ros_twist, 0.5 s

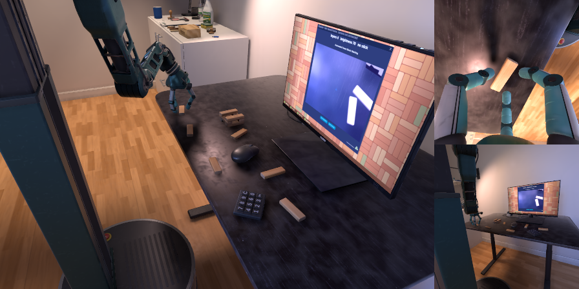R 337 327 765, 0 0 -100, -96 27 0, 52, tips 0 -34 153, 30 17 153, -30 17 152. Base. Camera 82 -748 1282, 31 78 -55, 93 -37 0

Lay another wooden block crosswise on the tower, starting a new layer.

twist: {linear: {x: 0.000, y: 0.001, z: -0.022}, angular: {x: 0.00, y: 0.00, z: 0.00}}
gripper: {position: 0.052}
thumb: {thumb_x: 0.000, thumb_y: 0.002, thumb_z: 0.000}
index: {index_x: -0.002, index_y: -0.001, index_z: 0.000}
middle: {middle_x: 0.002, middle_y: -0.001, middle_z: 0.000}
cmd_vel: {linear: {x: 0.000, y: 0.000}, angular: {z: 0.000}}
